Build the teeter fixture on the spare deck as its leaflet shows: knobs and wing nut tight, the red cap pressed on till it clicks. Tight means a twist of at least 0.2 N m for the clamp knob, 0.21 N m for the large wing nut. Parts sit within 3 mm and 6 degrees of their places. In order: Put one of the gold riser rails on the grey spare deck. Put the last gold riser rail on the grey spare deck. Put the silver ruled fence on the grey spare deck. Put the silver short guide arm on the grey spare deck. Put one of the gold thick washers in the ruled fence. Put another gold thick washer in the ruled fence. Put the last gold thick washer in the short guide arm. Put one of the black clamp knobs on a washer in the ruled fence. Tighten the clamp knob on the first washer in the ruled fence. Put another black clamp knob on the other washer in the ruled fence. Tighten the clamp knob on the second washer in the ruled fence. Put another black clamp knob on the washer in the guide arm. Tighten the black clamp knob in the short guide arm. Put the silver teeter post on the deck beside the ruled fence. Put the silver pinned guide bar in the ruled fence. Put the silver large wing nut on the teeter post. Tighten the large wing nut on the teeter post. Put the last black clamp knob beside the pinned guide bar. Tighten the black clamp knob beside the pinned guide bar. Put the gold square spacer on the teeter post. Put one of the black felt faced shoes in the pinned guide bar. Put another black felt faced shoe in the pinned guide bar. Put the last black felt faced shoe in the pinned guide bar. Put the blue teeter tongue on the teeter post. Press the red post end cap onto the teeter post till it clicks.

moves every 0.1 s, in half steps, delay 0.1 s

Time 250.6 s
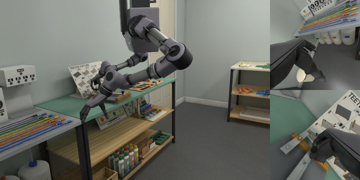C515 R411618707501600501401501513027t516526624i522567625m505569626r488541558l472540552e511552726 L447603501500600500598500518096t515512623i526395624m505394625r484394622l460398603e547529484

R500498500496402500500r500499506l500499505
R499498502497418501500t499499500r500499505l500499504
R498500504500436500500r500499504
R501502503498446499500
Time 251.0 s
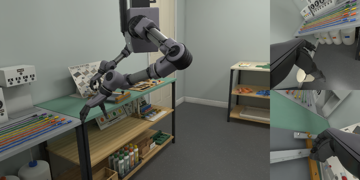C515 R411618707500600500414500449028t515525625i522568625m505569626r489540565l473538558e497527745 L447603501500600500598500518096t515512623i526395624m505394625r484394622l460398603e547529484

R501500503498448499500
R498498504501448498500
R500498500501442498500
R502498496498446499500
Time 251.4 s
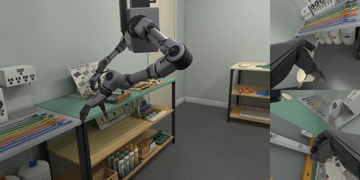C515 R411618708500600501440501420028t515525624i522568625m505569626r489540566l473537559e485518748 L447603501500600500598500518096t515512623i526395624m505394625r484394622l460398603e547529485

R501496498498468499500
R500498500
hold
hold
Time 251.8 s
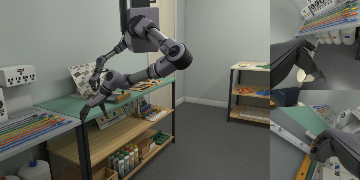C515 R411618708500600500457500410028t515525624i522568625m505569626r489540566l473537559e483522746 L447603501500600500598500518096t515512623i526395624m505394625r484394622l460398603e547529485

Rt500503500i500499500m500497499
R500500500500502500500t500505500i500495500m500494499
R500500500500506500500i499492500m500495500
R500500500500510500500t500504500i500496500m500496500
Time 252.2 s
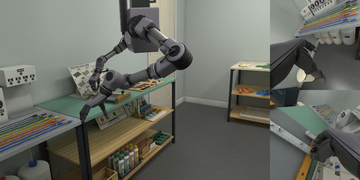C515 R411618708500600500456500410022t515528624i522566625m505565625r489540566l473537559e484523746 L447603501500600500598500518096t515512623i526395624m505394625r484394622l460398603e547529485

R500500500500528500500t500499500i500496500m500501500
R500502500500546500500t501504499i500499500m500498499
R500500500500552500500t502514496i500495498m500494497r500500498l500501498
R499500497500550500500t502522493i499491497m500489496r500500497l500500497
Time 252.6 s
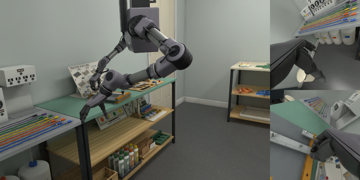C515 R411618708501600500436501423019t515529624i522562625m505565625r489540566l473537559e484518748 L447603501500600500598500518096t515512623i526395624m505394625r484394622l460398603e547529485

R499500497499552502500t502523492i499489496m500488495
R499498497499552502500m500487495r500500497l500500498
R498500499500560500500t503522492r500500497l500500498
R498500499500580500500l500500498
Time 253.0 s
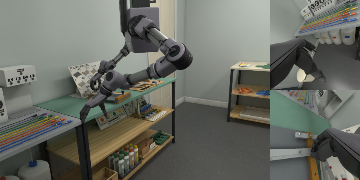C515 R411618707501600499412501453016t514531624i522560625m505565625r489540562l473538556e494524746 L447603501500600500598500518096t515512623i526395624m505394625r484394622l460398603e547529485

R498500499501598503500r500500497l500500498
R497500501501600503500
R497500501502596501500r500501497l500501498
R499498502503580499500
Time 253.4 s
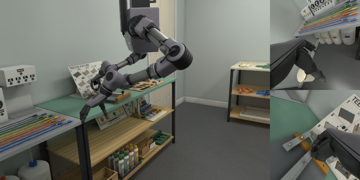C515 R411618707500600499402500520016t514532624i522560625m505565625r489540559l473538554e510547731 L447603501500600500598500518096t515512623i526395624m505394625r484394622l460398603e547529485

R499500502501556498500
R501500503501528498500t505521493m500485494r500501499l500501499
hold
hold
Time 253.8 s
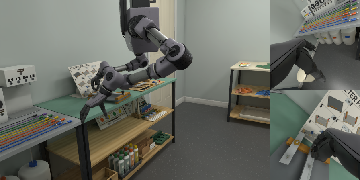C515 R410618707500600499414500552016t513532624i522560624m505565626r488541557l473539552e512562715 L447603501500600500598500518096t515512623i526395624m505394625r484394622l460398603e547529485

Rt505517494i499493497m500488495r500501499l500501499
R503500503500498500500t502507498i500497499m500495498r500501500l500500499
R503500503500496500500t499500500i500501500m500501500r500499500l500499500
R503500503501492498500t500499500r500499501l500499501
R504500502501476498500i500501500m500501500
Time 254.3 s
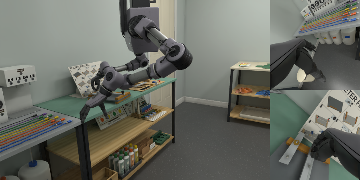C515 R410618707499600499414500550018t513530624i522561625m505566626r488542556l472539551e512562715 L447603501500600500598500518096t515512623i526395624m505394625r484394622l460398603e547529485

R504500502500460500500t500499500m500501500
R503500503500456500500t500498500i500502500m500502500
R502500501500458500500t500496500i500503500m500504500
R500500500498474499500m500502500
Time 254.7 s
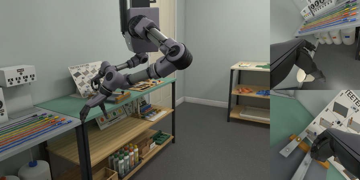C515 R411618707500600500404500529022t513529624i522564625m505568626r488541557l473539552e512554724 L447603501500600500598500518096t515512623i526395624m505394625r484394622l460398603e547529485

R500500500498490499500
Rt501499500i500502500m500499500r500499504l500499503
Ri500502500r500499505l500499505
Rt502502500i500499500m500497499r500499509l500499507
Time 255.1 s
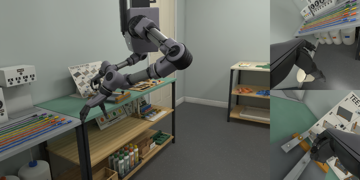C515 R411618707500600499402500517027t513526624i522566625m505570626r488541558l473538552e510549729 L447603501500600500598500518096t515512623i526395624m505394625r484394622l460398603e547529485

Rt501504500i500496500m500494499
Rr500500504
R499500502t501504500i500496500m500495500
Rt500503500i500496500m500501500
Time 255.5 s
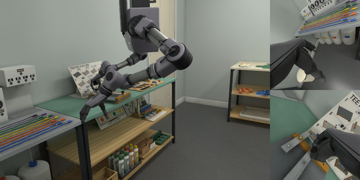C515 R411618707500600499402500517021t515529624i522564625m505565625r489540566l473537559e510549729 L447603501500600500598500518096t515512623i526395624m505394625r484394622l460398603e547529485

Rt500499500i500496500
Rt500505499i500498500m500497499
R500500500500502500500t502516495i499493497m500491497r500500497l500500498
R502500501500506500500t502518495m500490497
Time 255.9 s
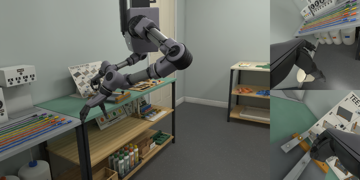C515 R411618708500600499402500517019t515529624i522562626m505564625r489540566l473538559e510549729 L447603501500600500598500518096t515512623i526395624m505394625r484394622l460398603e547529485

R500500500500516500500t501514496m500493498r500500497l500500497
R500500500500526500500t501516495i499492498m500492497r500500497
R500500500500530500500t502519493i499491497m500490496r500500497l500500498
R499500502500530500500t503522492i499490497m500488495l500500498
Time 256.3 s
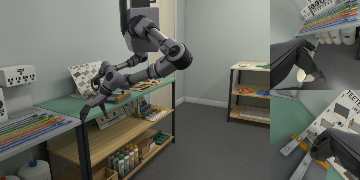C515 R410618707500600499405500531017t514531624i522562625m505564625r489540562l473538556e511553725 L447603501500600500598500518096t515512623i526395624m505394625r484394622l460398603e547529485

R501500503501530498500t505525490i499489496m500486494r500500497l500500498
R501500503501532498500t506528489i499488496m500485493l500500498
R501500503502532501500r500501497l500501498
R501500503502530501500l500501498
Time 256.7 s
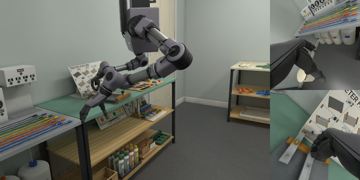C515 R410618707500600499414501551016t512532624i522561625m505564625r489540559l473538554e512561716 L447603501500600500598500518096t515512623i526395624m505394625r484394622l460398603e547529485

R501500503501524498500r500501498l500501498
R503500503501516498500
R503500503500512500500
R503500503500510500500t508527489m500484493r500502499l500501499
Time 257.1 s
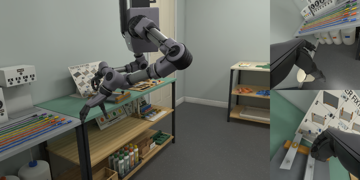C515 R410618707500600499423500564016t512532624i522560625m505565625r488541557l473539552e510566709 L447603501500600500598500518096t515512623i526395624m505394625r484394622l460398603e547529485

R503500503501510498500
R503500503501512498500
R504500502500512500500
R503500503500512500500t509528489l500501500
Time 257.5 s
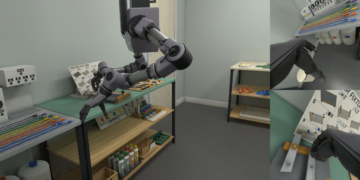C515 R410618707500600499428500569016t513532624i522560625m505565625r488543556l472540551e509568707 L447603501500600500598500518096t515512623i526395624m505394625r484394622l460398603e547529485

R503500503501512498500
R504500502501510498500
R504500502500510500500
R505500504500512500500
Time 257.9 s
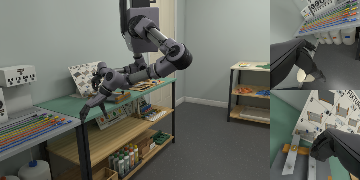C515 R410618707500600499433500574016t514532624i522560625m505565625r488543556l472540551e508570704 L447603501500600500598500518096t515512623i526395624m505394625r484394622l460398603e547529485

R503500503501512498500
R504500502501512498500
R504500502500512500500
R504502502500512500500
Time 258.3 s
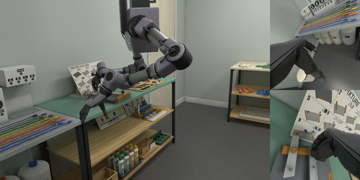C515 R410618707499600499439501580016t515532624i522560625m505565625r488543556l472540551e507572701 L447603501500600500598500518096t515512623i526395624m505394625r484394622l460398603e547529485

R505500502501512498500
R504500502501512498500
R504502502500512500500
R505500502500512500500
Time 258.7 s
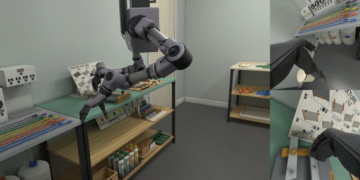C515 R410618707499600499446500584016t514532624i522560625m505565625r488543556l472540551e506573699 L447603501500600500598500518096t515512623i526395624m505394625r484394622l460398603e547529485

R505500502501512498500
R503502503501512498500t507527489m500482492
R504502502501512498500
R505500502500510500500
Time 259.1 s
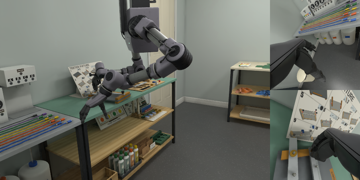C515 R410618707499600499452500588016t514532624i522560625m505565625r488543556l472540551e504575696 L447603501500600500598500518096t515512623i526395624m505394625r484394622l460398603e547529485

R502500501500498500500
hold
hold
hold
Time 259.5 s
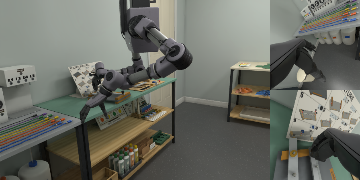C515 R410618707499600499452500588016t514532624i522560625m505565625r488543556l472540551e504575696 L447603501500600500598500518096t515512623i526395624m505394625r484394622l460398603e547529485

hold
Rt505517495i499493498m500489496
Rt501503499i500499499m500498499
Rt500499500i500501500m500501500
hold
Rt501500500i500501500
Rt501500500i500501500m500501500
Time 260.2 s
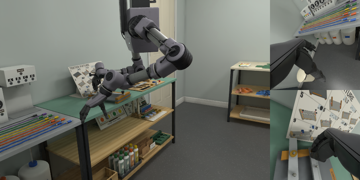C515 R410618707499600499452500588020t513529624i522562625m505567626r488543556l472540551e504575696 L447603501500600500598500518096t515512623i526395624m505394625r484394622l460398603e547529485

Rt501496500i500504500m500504500
Rt501495500i501506500m500505499r500498504l500498503
Ri501507500m500503499r500499505l500499504
Ri500504500m500499500r500499505l500499504
Ri500501500m500497500r500499506l500499505
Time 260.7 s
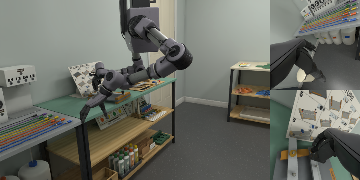C515 R410618708500600499452500588030t514525624i522569625m505571625r488542560l473539554e504575696 L447603501500600500598500518096t515512623i526395624m505394625r484394622l460398603e547529485

hold
Rr500499504l500499504
Rt500501500r500499502
hold
R499492502500494500500t501499500i500501500m500501500
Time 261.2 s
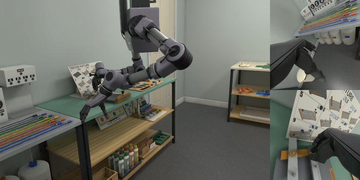C515 R410618707499600499452500588029t514524624i522569625m505569625r489540565l473538559e504575696 L447603501500600500598500518096t515512623i526395624m505394625r484394622l460398603e547529485

R499470508500480500500
R501458513500462500500
R500468520500446500500m500501500
R500482520500436500500
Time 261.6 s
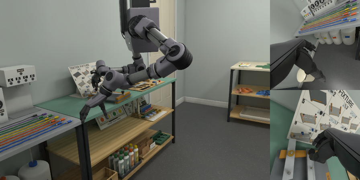C515 R410612709499600500440500580031t515524624i523570625m505569625r489540566l473538560e506570705 L447603501500600500598500518096t515512623i526395624m505394625r484394622l460398603e547529484

R499492517500440500500
R499498513500446500500
R500500511500456500500
R500500509498470499500
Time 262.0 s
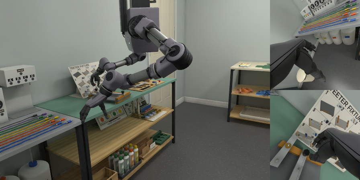C515 R410610713500600501412500547031t515524624i523570625m505570625r489540566l473538560e507547731 L447603501500600500598500518096t515512623i526395624m505394625r484394622l460398603e547529484

R500500504498486499500
hold
hold
hold
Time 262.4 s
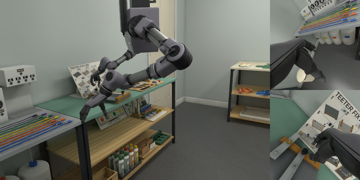C515 R410610714501600500406500534031t515524624i523570625m505570625r489540566l473538560e503535740 L447603501500600500598500518096t515512623i526395624m505394625r484394622l460398603e547529485

B500499498
B500493492
B500483483
B500473472
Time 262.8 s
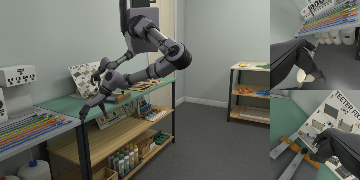C515 R411610715500600500406500535031t515524624i523570625m505570625r489540566l473538560e504535741 L446602502500600500599500517096t515512623i526395624m505394625r484394622l460398603e545529485

B500464462
R499500502 B500457453
B500449445
B499443438
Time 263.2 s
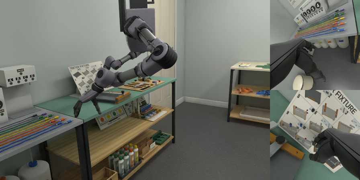C515 R420610740500600500411500545031t515524624i523570625m505570625r489540566l473538560e516536755 L432603524500600500600500506096t515512623i526395624m505394625r484394622l460398603e529529496

B498438433
B498434429
B498431425
B498430424
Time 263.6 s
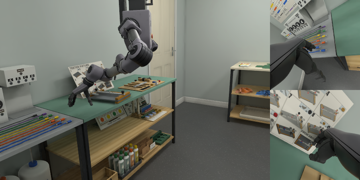C515 R444610781500600500421500562031t515524624i523570625m505570625r489540566l473538560e541536777 L414603567500600500599500486096t515512623i526395624m505394625r484394622l460398603e503529521

B498431426
B498433427
B498438432
B498442437
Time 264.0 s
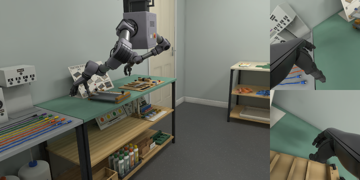C515 R480610821500600500437500578031t515524624i523570625m505570625r489540566l473538560e574536795 L403603620500600500594500465096t515512623i526395624m505394625r484394622l460398603e480529554

B499448444
B500455452
B500465462
B500473470
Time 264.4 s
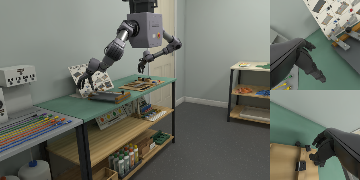C515 R514610846500600500451500587031t515524624i523570625m505570625r489540566l473538560e602536804 L404603661500600500586500449096t515512623i526395624m505394625r484394622l460398603e468529582

B500483480
B500492491
hold
hold
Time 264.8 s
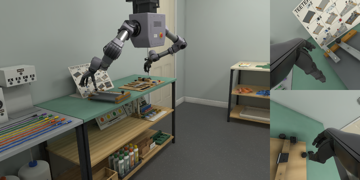C515 R528610853500600500457500590031t515524624i523570625m505570625r489540566l473538560e613536805 L406603676500600500582500443096t515512623i526395624m505394625r484394622l460398603e464529593

hold
hold
hold
hold
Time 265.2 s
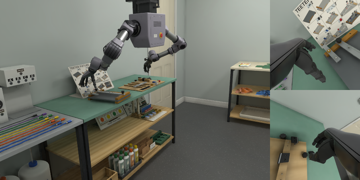C515 R527610852500600500457500590031t515524624i523570625m505570625r489540566l473538560e612536805 L405603675500600500583500444096t515512623i526395624m505394625r484394622l460398603e465529593

R503534497500502500500
R505568493
R499576487500502500500
R500566496500502500500
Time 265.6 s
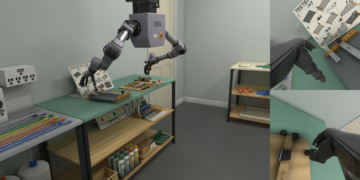C515 R528619851500600499458501591031t515524624i523570625m505570625r489540566l473538560e610547795 L405603674500600500583500444096t515512623i526395624m505394625r484394622l460398603e465529593

R500550500
R503534499
R503518499
R500506500
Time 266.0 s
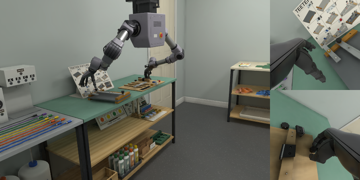C515 R528629851500600499458501591031t515524624i523570625m505570625r489540566l473538560e604559785 L405603675500600500583500444096t515512623i526395624m505394625r484394622l460398603e465529593

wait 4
Rt500503500i500498500m500497500
Rt500506500i499494500m500493500
Rt500509500i499491500m500490500
Rt500509500i499491500m500495500
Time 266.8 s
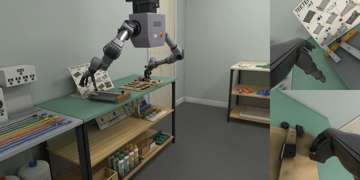C515 R528629851500600499458501591027t515526624i522568625m505567625r489540566l473538560e604559784 L405603675500600500583500444096t515512623i526395624m505394625r484394622l460398603e465529593

Rt500498500i500501500m500495500
Rt500503499i500499499m500499499
Rt501511496i500495498m500496498r500500498l500500498
Rt502518495i499492498m500494497r500500497
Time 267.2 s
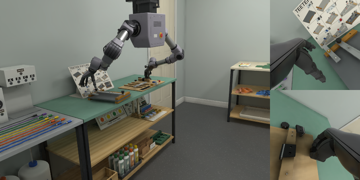C515 R528629851500600499458501591020t515528624i522565625m505561625r489540566l473538560e604559784 L405603675500600500583500444096t515512623i526395624m505394625r484394622l460398603e465529593

R496482500500496500500t501513496i499493498m500495498l500500497
R487448501500490500500i499492498r500500497
R468426499500478500500m500494498r500500497l500500498
R445424496500464500500t502513497l500500498
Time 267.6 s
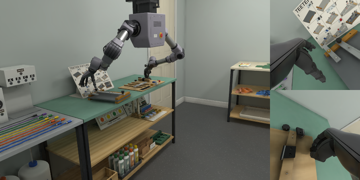C515 R527624851500600500455500589017t515531624i522565625m505561625r489540563l473538557e606556788 L405603675500600500583500444096t515512623i526395624m505394625r484394622l460398603e464529593

R429436493500450500500t502514496r500500497l500500498
R423450492500440500500t502515495i499491497m500494497l500500498
R423464491500434500500t502517495i499490497m500493497r500501497l500501498
R431480487500434500500t502518495i499489497m500492497l500501498
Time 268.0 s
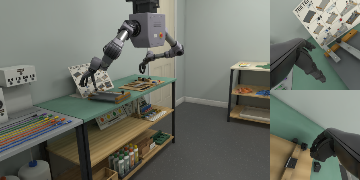C515 R513610850501600500427500569017t515531624i522564625m505561625r489540559l473538554e605551799 L405603675500600500583500444096t515512623i526395624m505394625r484394622l460398603e465529593

R445492487499434502500t502518494l500501498
R454498484499434502500r500501499l500501498
R465500485500434500500
R475500482498434499500
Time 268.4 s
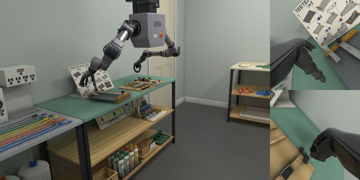C515 R500607847500600501403500525016t515531624i522564625m505561625r488541557l472539552e597554805 L405603675500600500583500444096t515512623i526395624m505394625r484394622l460398603e465529593

R486500481497434501500r500501499l500501499
R498500480499434502500
R510502478500432500500
R519502476498432499500
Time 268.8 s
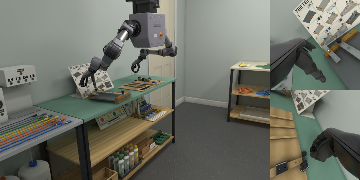C515 R497607843500600501403500477016t515531624i522564625m505561625r488542556l472540551e591553811 L405603675500600500583500444096t515512623i526395624m505394625r484394622l460398603e465529593

R528502475498434499500
R540500474498434499500
R547502473498438499500
R550502476498444499500
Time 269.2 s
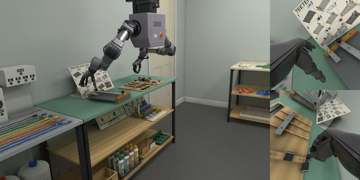C515 R502607837499600501426500433016t515531624i522564625m505561625r488543556l472540550e588551815 L405603675500600500583500444096t515512623i526395624m505394625r484394622l460398603e465529593

R546502479499454497500
R540500483499464497500
R527502488498476499500
R513502495498490499500
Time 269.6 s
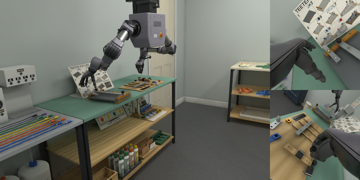C515 R512607832499600501454500411016t515531624i522564625m505561625r488543556l472540550e590548817 L405603675500600500583500444096t515512623i526395624m505394625r484394622l460398603e465529593

hold
hold
hold
B500502501
B501508504
